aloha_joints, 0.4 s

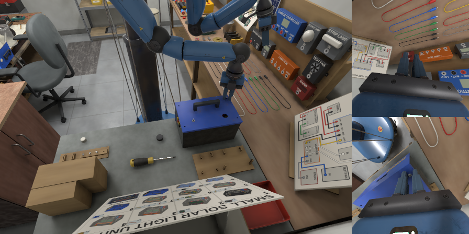R joints -44 28 63 0 -92 94, 458 148 157, 0 0 -100, 77 64 0, 15. L joints 35 -1 131 0 -108 0, 395 434 316, 31 21 -93, -57 82 0, 16. Torso joints 845. Base. Camera 811 -401 726, -53 37 -76, 58 81 -1
[0.607, -0.011, 2.285, 0.003, -1.889, 0.004, 0.17, -0.766, 0.496, 1.106, 0.000, -1.600, 1.639, 0.16, 0.845, 0.000, 0.000, 0.000]

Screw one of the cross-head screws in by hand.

[0.607, -0.011, 2.285, 0.003, -1.889, 0.004, 0.17, -0.765, 0.499, 1.102, 0.002, -1.599, 0.749, 0.16, 0.845, 0.000, 0.000, 0.000]
